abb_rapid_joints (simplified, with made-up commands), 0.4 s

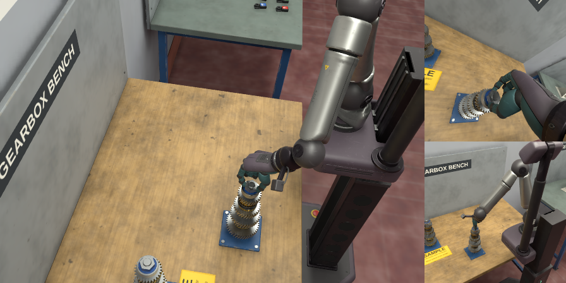R joints -45 21 23 122 -59 55 132, 313 278 264, 0 1 -100, 92 -39 0, 15, tips 12 26 124, 18 66 125, 6 45 62, -10 43 56, -22 42 50. Torso joints 804. Base. Camera 389 967 1236, 4 -65 -76, -99 -14 6
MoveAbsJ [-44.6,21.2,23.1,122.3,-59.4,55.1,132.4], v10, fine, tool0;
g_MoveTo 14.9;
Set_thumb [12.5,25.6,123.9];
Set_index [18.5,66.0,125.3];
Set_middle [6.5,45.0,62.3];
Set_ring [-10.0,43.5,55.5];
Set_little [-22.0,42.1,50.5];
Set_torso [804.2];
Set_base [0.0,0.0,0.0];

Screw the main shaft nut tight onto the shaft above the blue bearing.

MoveAbsJ [-46.0,32.5,19.7,103.6,-34.2,79.1,156.2], v200, fine, tool0;
g_MoveTo 0.0;
Set_thumb [19.9,44.9,118.7];
Set_index [17.0,52.1,120.6];
Set_middle [6.5,44.6,61.9];
Set_ring [-10.2,43.7,55.4];
Set_little [-21.3,41.3,51.1];
Set_base [-0.1,0.1,0.0];
